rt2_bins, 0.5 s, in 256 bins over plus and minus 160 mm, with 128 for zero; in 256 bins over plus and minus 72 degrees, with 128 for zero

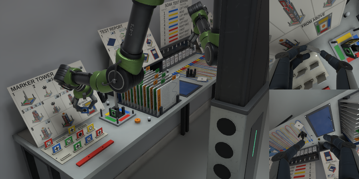R 329 -514 265, 29 -11 -95, 34 94 0, 49, tips 0 -34 145, 12 33 146, -12 33 146. L 572 145 94, 31 -17 -94, -56 -83 -3, 29, tips 0 24 145, 12 -27 147, -12 -18 145. Base. Camera -380 841 715, 60 -68 -43, -77 -64 -6

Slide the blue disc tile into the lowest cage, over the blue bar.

0 128 128 128 128 128 128 155 128 128 128 128 128 128 128 128 128 127 95 138 148 119 50 225 128 128 128 128 128 128 128 128 128 128 128 128
